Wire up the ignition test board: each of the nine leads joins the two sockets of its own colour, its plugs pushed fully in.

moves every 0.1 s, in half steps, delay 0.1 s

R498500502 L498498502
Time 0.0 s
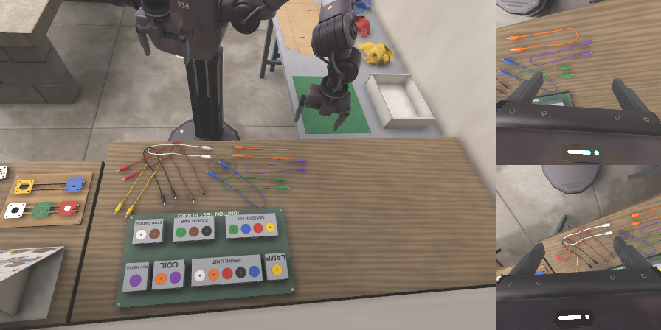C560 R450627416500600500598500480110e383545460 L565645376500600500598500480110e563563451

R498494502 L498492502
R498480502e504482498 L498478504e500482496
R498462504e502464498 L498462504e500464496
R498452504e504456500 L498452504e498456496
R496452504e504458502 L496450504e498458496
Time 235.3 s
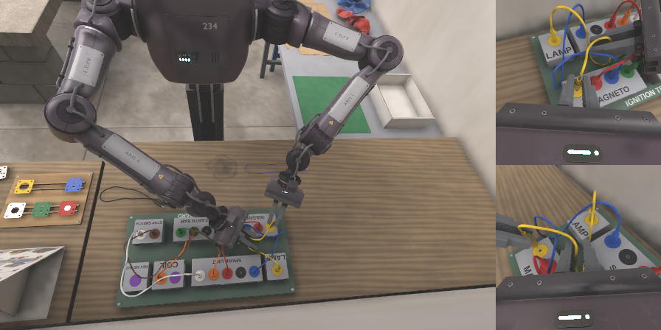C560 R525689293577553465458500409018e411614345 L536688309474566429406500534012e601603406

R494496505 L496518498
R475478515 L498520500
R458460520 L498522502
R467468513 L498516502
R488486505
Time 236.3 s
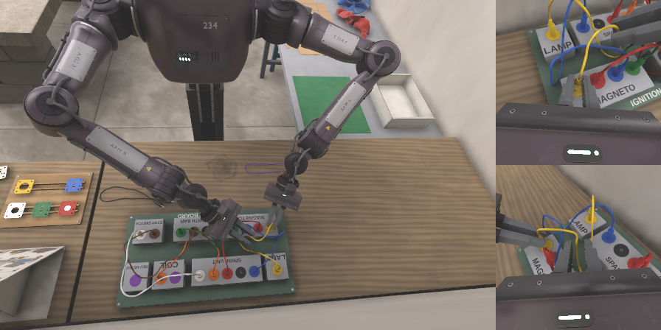C560 R519684296577553465458500409018e404610345 L536692308474565429406500534012e600605403

hold
R498500498
hold
hold
hold
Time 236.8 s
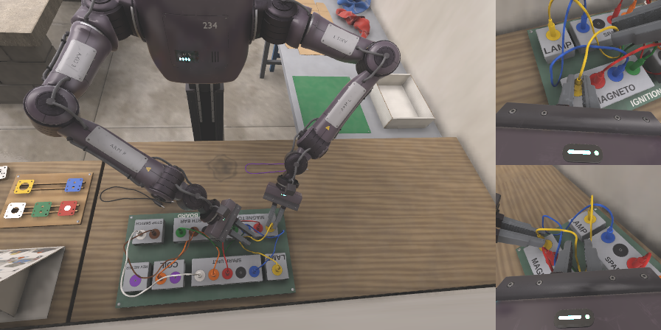C560 R519684296577553464458500409018e404610345 L536692308474565429406500534012e600605403

hold
R492472505 L498518502
R485442512502502502500 L498524502
R474416525513506511500 L498530504
R468404543528512521500e478410502 L498532504e495508486
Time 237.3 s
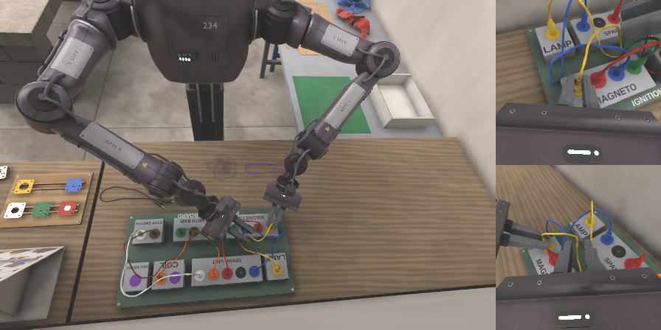C560 R518678297577554464457500410018e401606345 L536693308474565429406500534012e600606403

R462410560539518530500e496400502 L498534504e492508481
R459428574546524538500e517406504 L498532504e492504483
R456448585546530542500e539418504 L498520504
R455464591545534544500 L498508504
R454478601543536546500 L498504504
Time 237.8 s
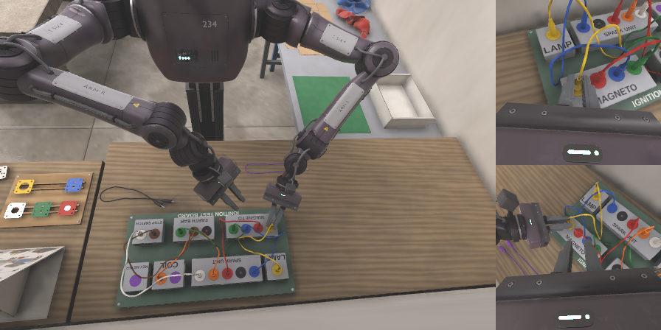C560 R508656315551582476439515422018e401582346 L536693308474564428406500534012e599606402

R455486609539538548500
R455498615531536547500e582442512
R457508613524532542500e575432523
R463514594517522530500e553444525
R471516569510512517500e528470515
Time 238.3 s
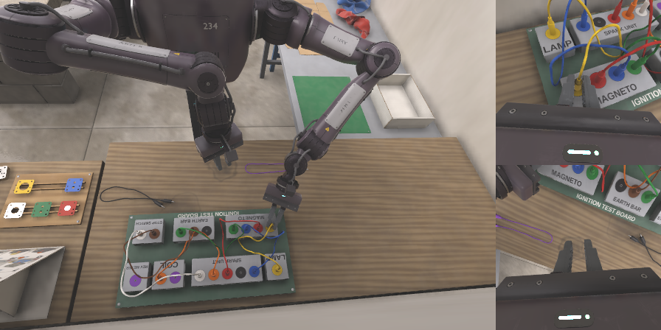C560 R496654343508600495413505451018e418567349 L536693308474565429406500534012e600605403

R482510538505506508500e513490505
hold
R498500502502500500500
hold
R498500502 L498504504502500500510
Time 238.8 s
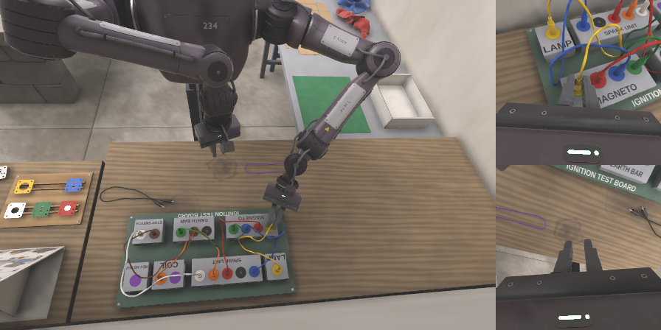C560 R492656352500600500410500457018e422563351 L536693308474565429406500534012e600605403

L498504504502500500509
hold
hold
hold
hold
hold
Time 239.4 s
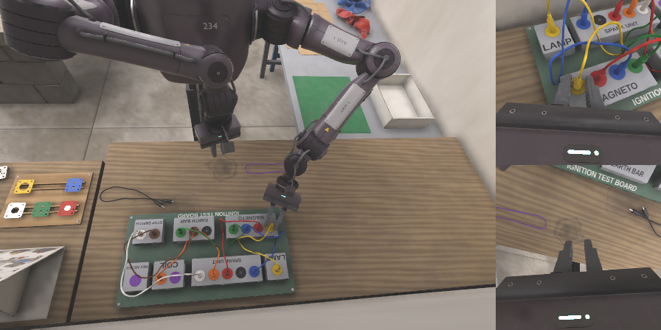C560 R492656352500600500410500457018e422563351 L536694308474566429406500534021e599605402

L496492502
L498488502
L498490502
L498496502
hold
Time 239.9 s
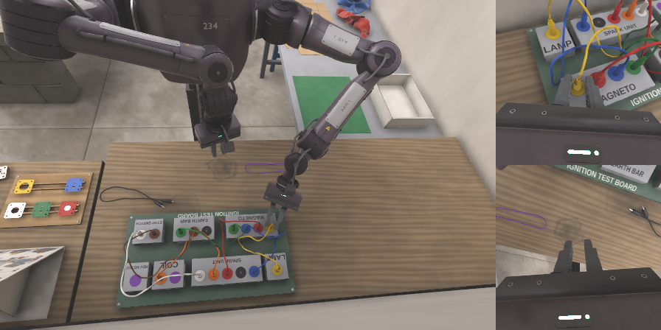C560 R492656352500600500410500457018e422563351 L536693308474566429406500534021e600605403

hold
hold
hold
hold
L496500504
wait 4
R494500503500502500500 L498494504
R472508497500512500500 L503480512
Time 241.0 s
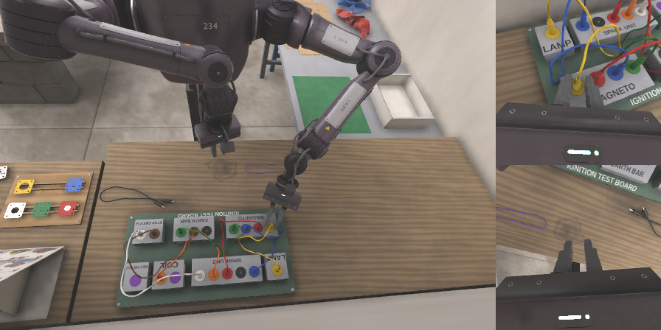C560 R492656352500600500410500457018e422563351 L536693309474566430406500534021e600605403

R443516490500524500500 L504464520
R414526484500542500500 L499462514
R396532480500560500500 L492468503
R393536478500568500500e408528505 L481468492
R401536480500570500500 L474464484502500498500
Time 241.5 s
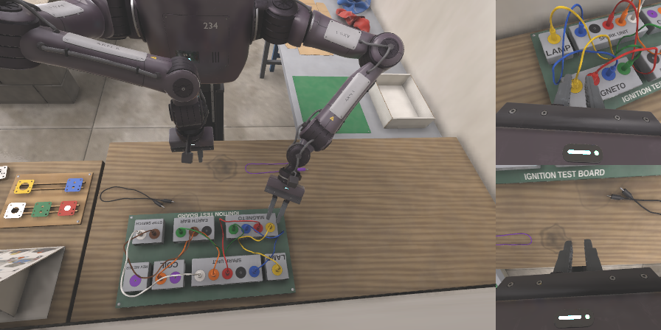C560 R472663348500600500400500494018e405568350 L536685311474566429406500534021e602603408

R410534483500570500500 L468464485
R414532482498570500500 L466466483
R414534484498572502500 L464470483502500500500
R414536484500572502500e434530527 L464468481
R410540483500570500500e435528535 L462470482502500500500
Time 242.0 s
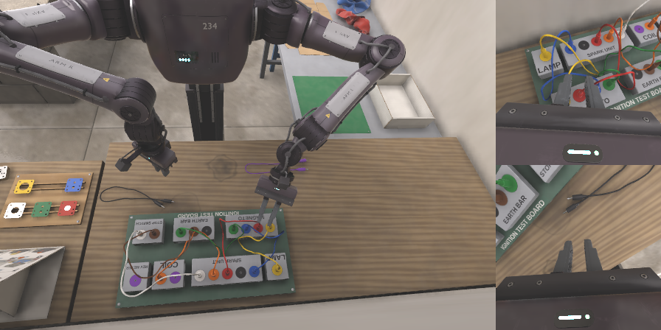C560 R448673342500600500419500558018e382576355 L527676306475567431406500534021e599600401

R407544479500570500500 L462472480e478486456
R401550480500568500500 L460474480502500498500e475482450
R400556480498560500500 L462474480
R400564480498542500500 L462474482502500500500
R406570481500522500500e458548540 L462474482502500500500
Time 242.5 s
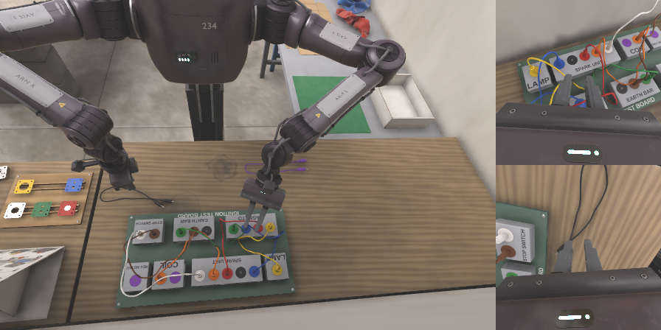C560 R421687336500600500468500595018e364586367 L517669300475569432406500534021e594597390

R422572484e476548524 L462476480502500500500
R438572486e483546516 L462476480502500500500
R461560492498500502500 L464478479502500500500
R478548498 L464478481
R494530499 L470482485
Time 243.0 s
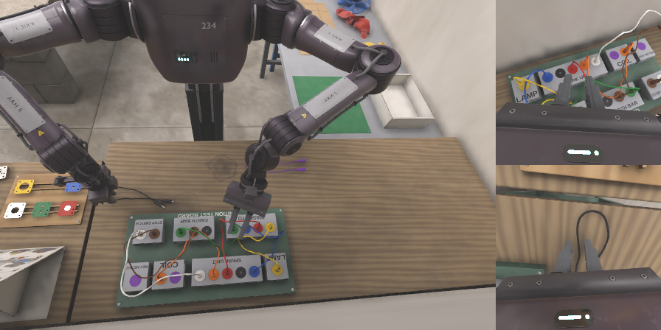C560 R404706332500600500474500597018e357597374 L506663293476570433406500534021e586594380

R500516502 L479484490500500500500
R502506504 L490492497
R502500502
hold
L502498502
R502500502500500500482
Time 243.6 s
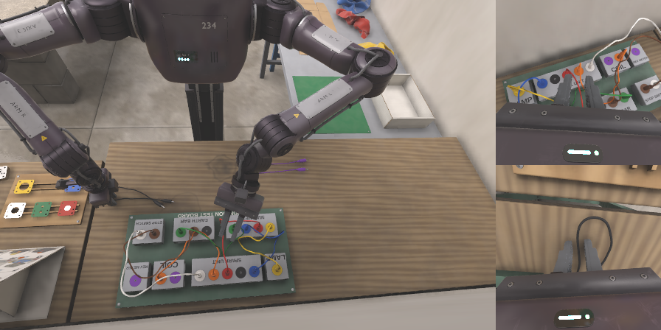C560 R403710332500600500474500597018e357599373 L502660291476570433406500534021e582593376

hold
hold
hold
hold
hold
R502496504
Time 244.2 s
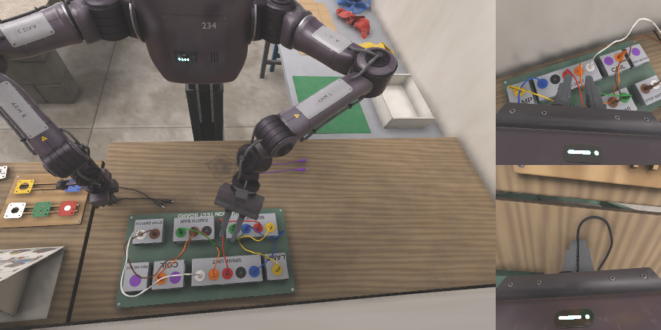C560 R403710331500600500474500596002e357599373 L502660291476570433406500534021e582593376

R510476503
R522448502
R536416500500502496500
R544394502499504492500
R548386501499504490500e495466509
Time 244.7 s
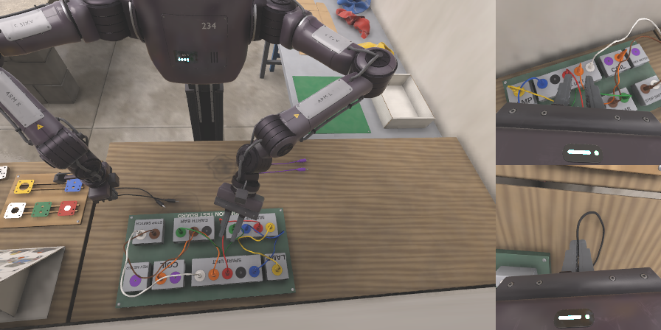C560 R409696331502600499475501597002e356596374 L502660291476570433406500534021e582593376

R549386503501506486500e501466506
R548386501500508482500e495472513
R548384501500508478500e494476517
R546386501502510478500e494466517
R546386501502510478500e499466512
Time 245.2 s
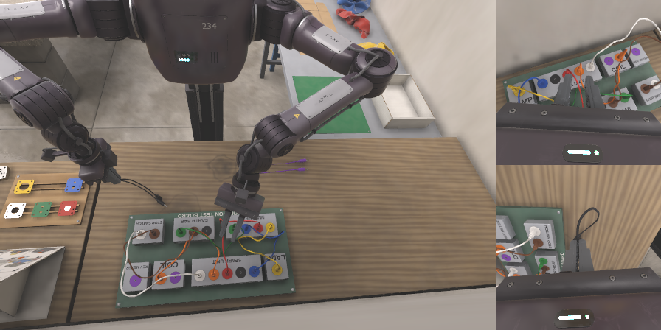C560 R422665331518598498482505598002e354588379 L502660291476570433406500534021e582593376

R548386501502510478500e499464512
R548386501502510476500e501466512
R540386502502508476500e499472514
R528386501502508478500e498474516
R522386496502508478500e499474514
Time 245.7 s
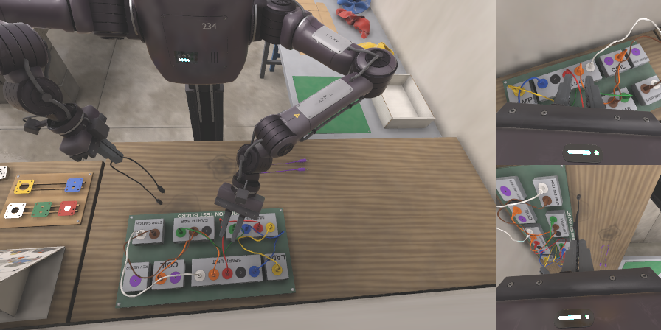C560 R434633331539592497493507600002e353579384 L502660291476570433406500534021e582593376

R521386490502508476500e505472510
R526388481504510476500e514464501
R536392476504510478500e519464490
R545410469504508478500e520474480
R553436463504506478500e520486474
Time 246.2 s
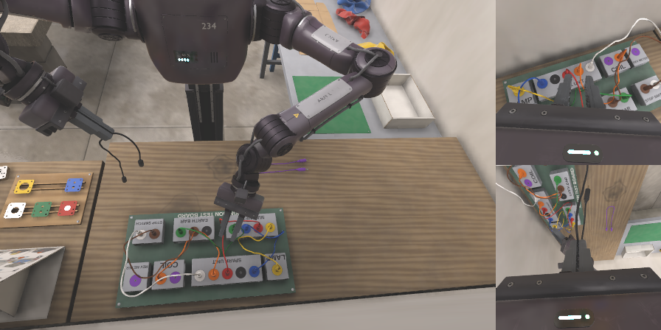C560 R441603326557582495503504600002e355571386 L502660291476570433406500534021e582593376

R562468454502506480500e524496461
R569490447502506482500
R579498442503506486500
R586500435501504490500
R590500433
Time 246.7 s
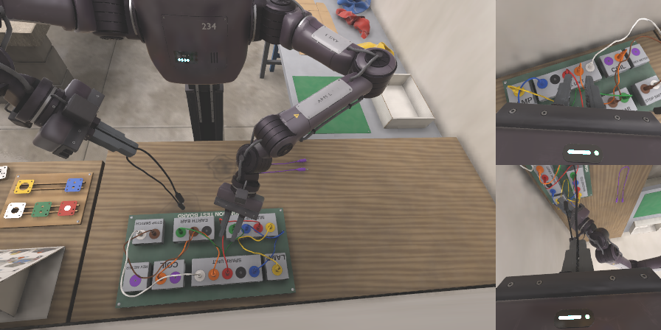C560 R460596311570572495508500600002e363568376 L501660291476570433406500534021e582593376

R590500433
R590500435
R588500435
R580500440
R571500447
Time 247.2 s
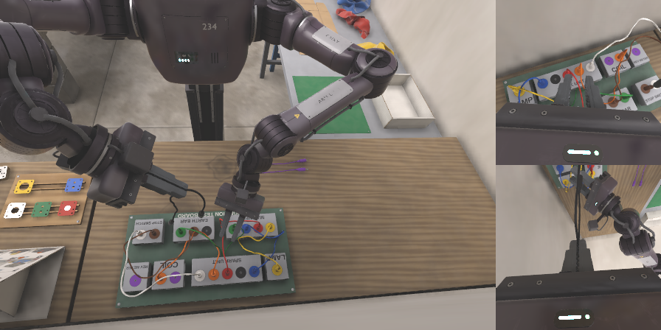C560 R484597293570571495508499600002e385564359 L502660291476570433406500534021e582593376

R562500454
R552500461
R543500468
R534498475
R524498482
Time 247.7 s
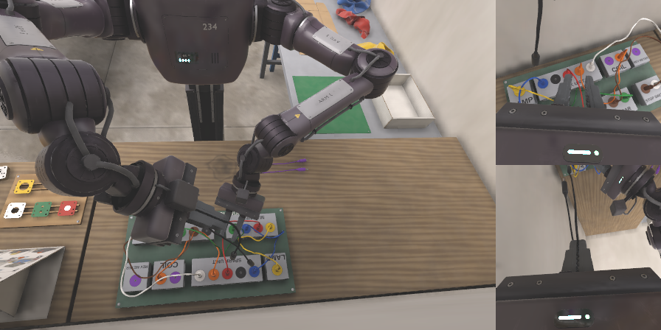C560 R500597281570571495508499600002e408562352 L502660291476570433406500534021e582593376

R517498488
R508498495
hold
hold
hold
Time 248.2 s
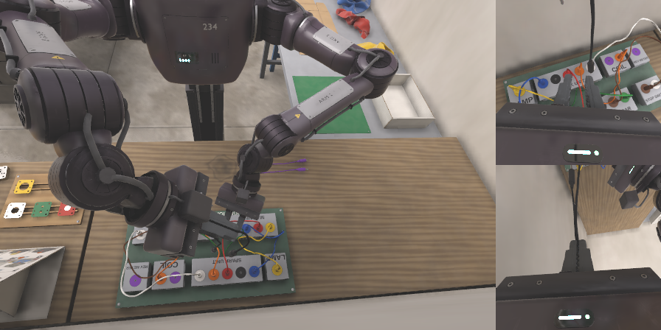C560 R504597278570571494508500600002e416562351 L502660291475570433406500534021e582593376

hold
hold
R499502506
hold
R497500506
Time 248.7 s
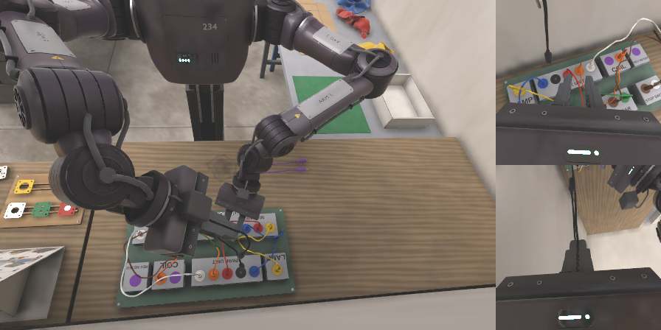C560 R504597278570571494508500600002e415563351 L502660291475570433406500534021e582593376

hold
hold
hold
hold
hold
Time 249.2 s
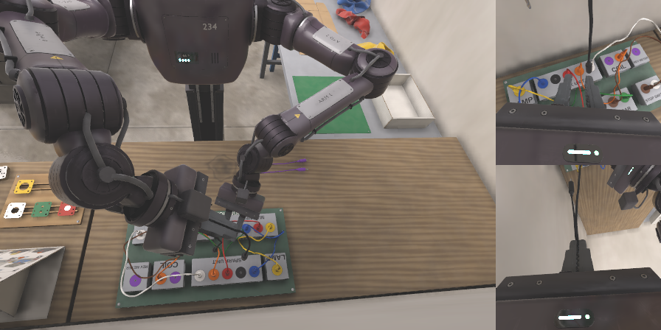C560 R503597278570571494508500600002e415563351 L502660291475570433406500534021e582593376

hold
hold
hold
hold
hold
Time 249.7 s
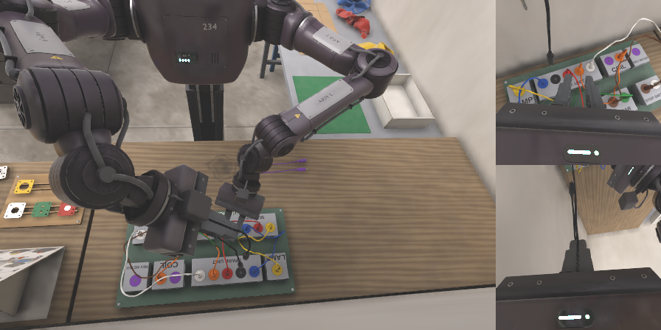C560 R503597278570571494508500600002e415563351 L502660291475570433406500534021e582593376

hold
hold
hold
hold
hold
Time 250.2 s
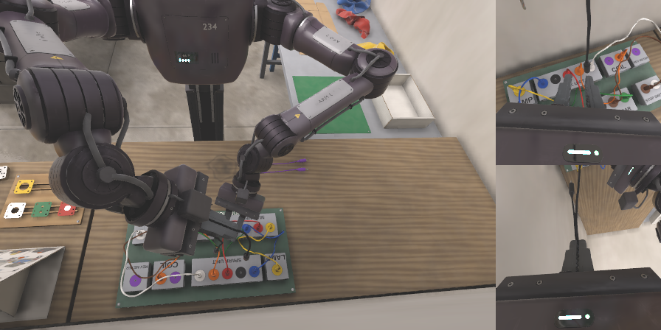C560 R503597278570571494508500600002e415563351 L502660291475570433406500534021e582593376

hold
hold
hold
hold
hold
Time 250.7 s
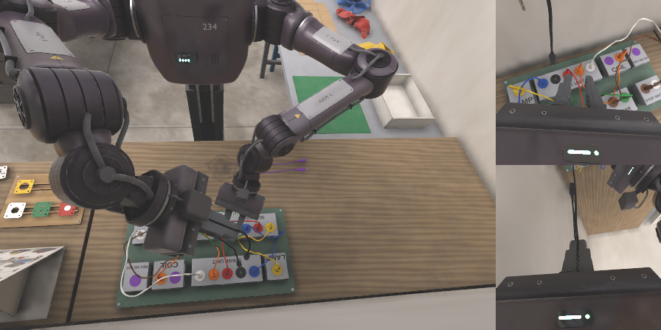C560 R503597278570571494508500600002e415563351 L502660291475570433406500534021e582593376

hold
hold
hold
hold
hold
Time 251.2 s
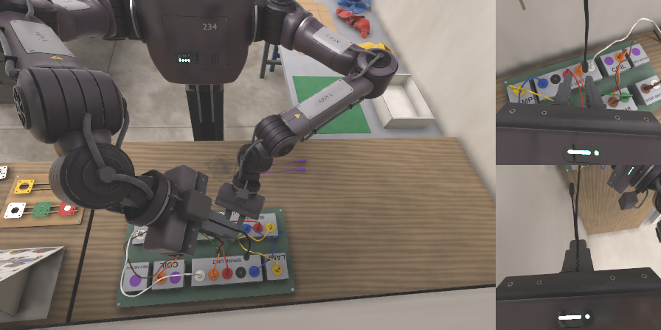C560 R503597278570571494508500600002e415563351 L502660291475570433406500534021e582593376

hold
hold
hold
hold
hold
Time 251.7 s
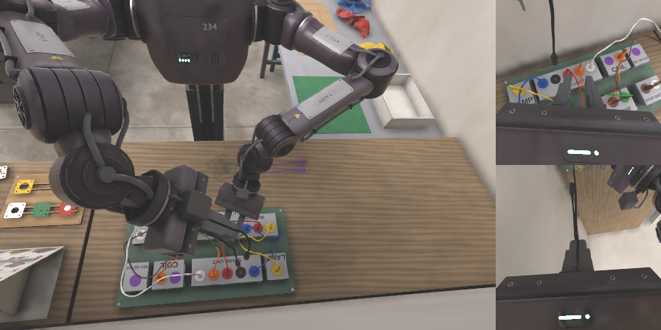C560 R503597278570571494508500600002e415563351 L502660291475570433406500534021e582593376

hold
hold
hold
hold
hold
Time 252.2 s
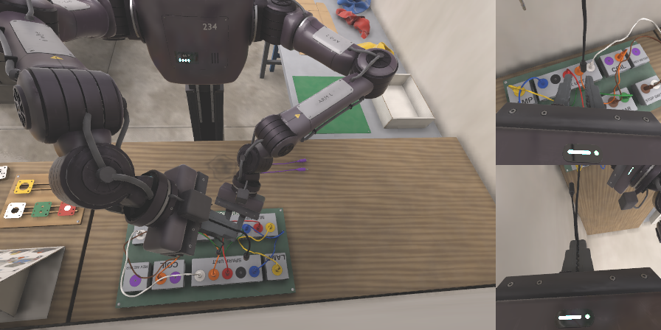C560 R503597278570571494508500600002e415563351 L502660291475570433406500534021e582593376

hold
hold
hold
hold
hold
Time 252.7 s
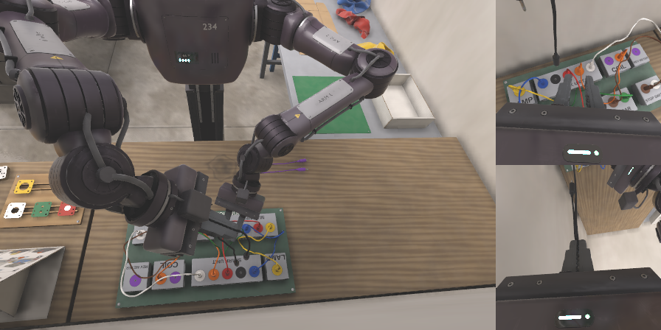C560 R503597278570571494508500600002e415563351 L502660291475570433406500534021e582593376

hold
hold
hold
hold
hold
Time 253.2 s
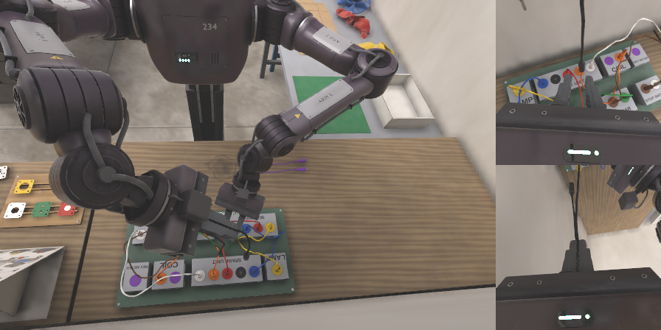C560 R503597278570571494508500600002e415563351 L502660291475570433406500534021e582593376

hold
hold
hold
hold
hold
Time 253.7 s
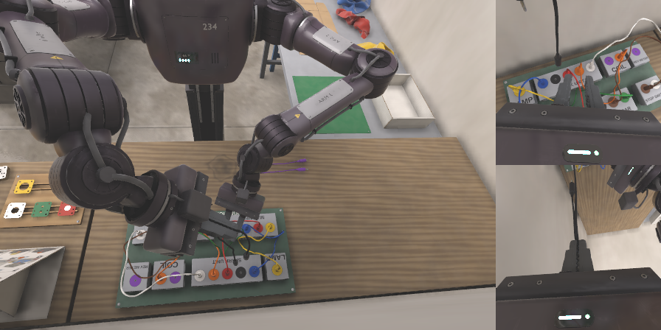C560 R503597278570571494508500600002e415563351 L502660291475570433406500534021e582593376

hold
hold
hold
hold
hold
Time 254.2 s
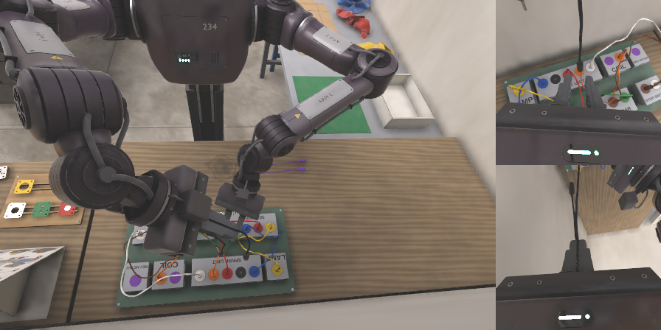C560 R503597278570571494508500600002e415563351 L502660291475570433406500534021e582593376

hold
hold
hold
hold
hold
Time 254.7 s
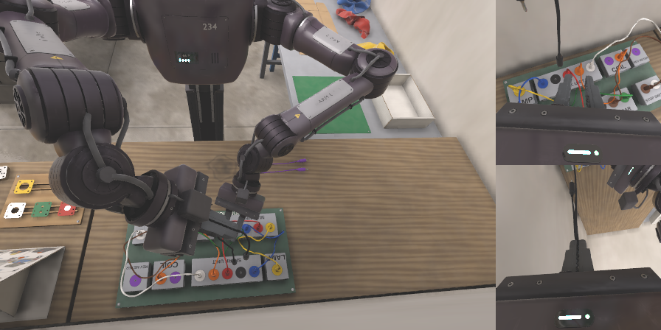C560 R503597278570571494508500600002e415563351 L502660291475570433406500534021e582593376

hold
hold
hold
hold
hold
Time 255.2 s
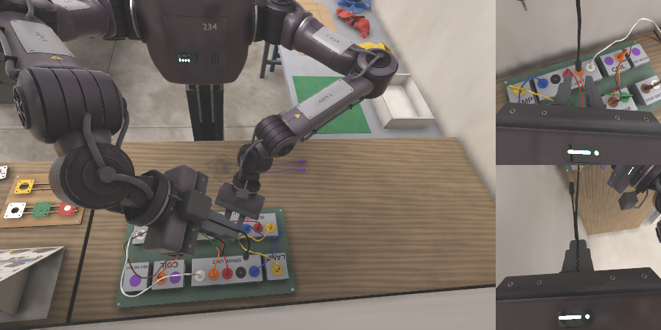C560 R503597278570571494508500600002e415563351 L502660291475570433406500534021e582593376

hold
hold
hold
hold
hold
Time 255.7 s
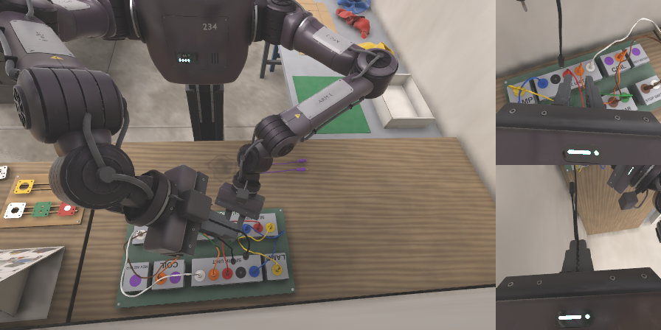C560 R503597278570571494508500600002e415563351 L502660291475570433406500534021e582593376

hold
hold
hold
hold
hold
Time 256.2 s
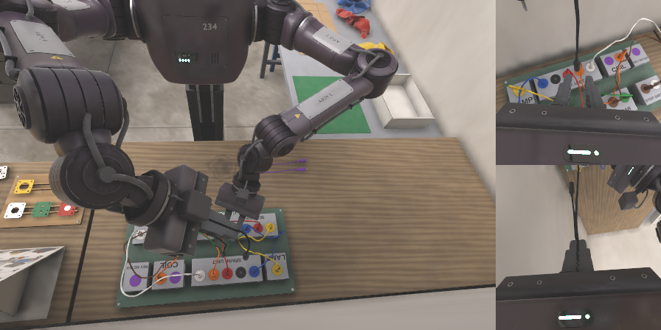C560 R503597278570571494508500600002e415563351 L502660291475570433406500534021e582593376

hold
hold
hold
hold
hold
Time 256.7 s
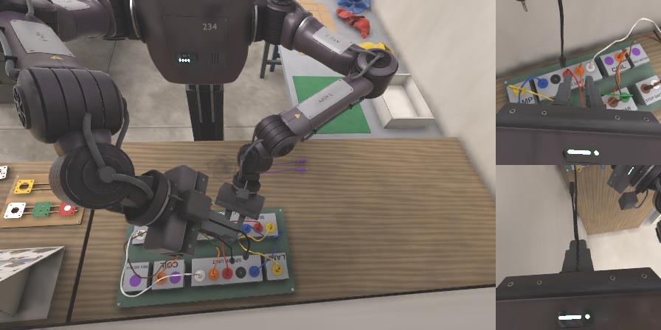C560 R503597278570571494508500600002e415563351 L502660291475570433406500534021e582593376

hold
hold
hold
hold
hold
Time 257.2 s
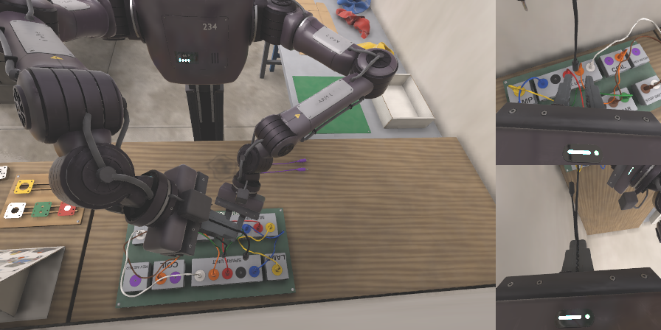C560 R503597278570571494508500600002e415563351 L502660291475570433406500534021e582593376

hold
hold
hold
hold
hold
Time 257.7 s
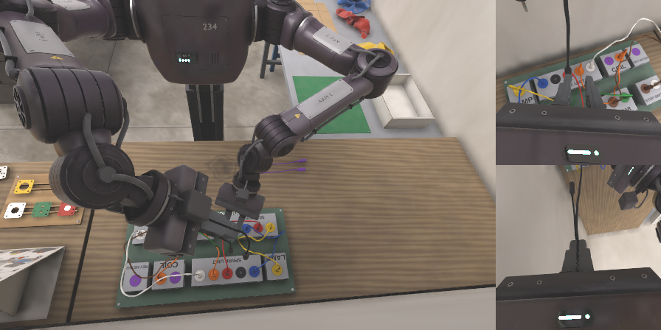C560 R503597278570571494508500600002e415563351 L502660291475570433406500534021e582593376

hold
hold
hold
hold
hold
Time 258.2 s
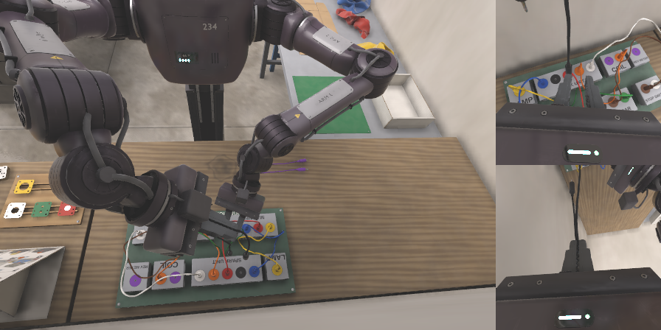C560 R503597278570571494508500600002e415563351 L502660291475570433406500534021e582593376

hold
hold
hold
hold
hold
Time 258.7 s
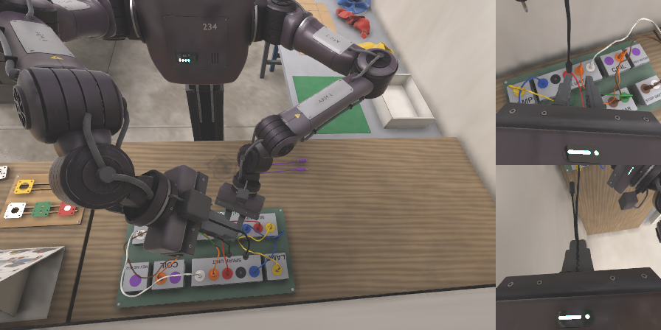C560 R503597278570571494508500600002e415563351 L502660291475570433406500534021e582593376

hold
hold
hold
hold
hold
hold
